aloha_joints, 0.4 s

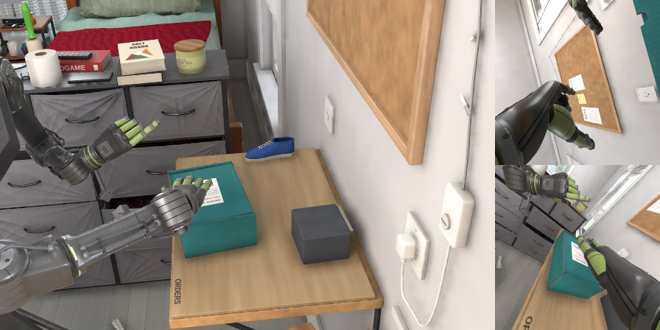R joints 69 49 -73 85 126 -56 -68, 511 -129 133, 7 35 -94, 7 93 35, 30, tips 56 104 75, 27 143 97, 5 154 102, -17 143 100, -40 125 83. L joints 4 30 -51 129 -94 -57 20, 423 146 231, 79 58 22, -39 74 -55, 72, tips 15 12 123, 15 -106 124, 6 -43 74, -10 -40 66, -22 -39 60. Torso joints 425. Base. Camera 606 -1096 836, 4 86 -51, 100 -7 -4
[0.068, 0.517, -0.888, 2.247, -1.636, -1.003, 0.354, 0.74, 0.015, 0.012, 0.123, 0.015, -0.106, 0.124, 0.006, -0.043, 0.074, -0.010, -0.040, 0.066, -0.022, -0.039, 0.060, 1.202, 0.848, -1.275, 1.487, 2.200, -0.976, -1.183, 0.31, 0.056, 0.104, 0.075, 0.027, 0.143, 0.097, 0.005, 0.154, 0.102, -0.017, 0.143, 0.100, -0.040, 0.125, 0.083, 0.425, 0.000, 0.000, 0.000]

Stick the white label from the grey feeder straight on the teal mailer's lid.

[0.068, 0.517, -0.889, 2.243, -1.638, -1.004, 0.358, 0.75, 0.015, 0.011, 0.123, 0.015, -0.106, 0.123, 0.006, -0.044, 0.074, -0.010, -0.040, 0.065, -0.021, -0.039, 0.060, 1.201, 0.926, -1.230, 1.489, 2.240, -1.062, -1.215, 0.31, 0.056, 0.104, 0.075, 0.027, 0.143, 0.097, 0.005, 0.153, 0.102, -0.017, 0.146, 0.096, -0.040, 0.125, 0.084, 0.425, 0.000, 0.000, 0.000]
